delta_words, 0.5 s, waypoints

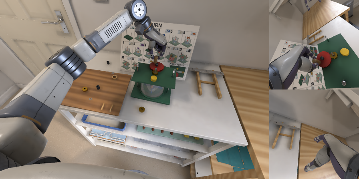R 503 299 308, 0 100 0, 63 0 78, 96, tips 15 -13 123, 24 106 124, 6 106 125, -10 40 66, -21 39 60. L 106 352 500, 0 100 0, -100 0 3, 4, tips 15 -34 124, 15 -62 126, 7 -44 63, -10 -42 57, -22 -41 51. Base. Head 12 51. Camera 532, 0 77 64, 100 0 0

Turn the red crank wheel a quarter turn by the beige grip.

R right 0 tipaway 0t500501500i500499500m500500500r500500499l500500500 L right 12 cw 27 close 4t501485495i502515495m500499500r499499499l500499500 B500500500
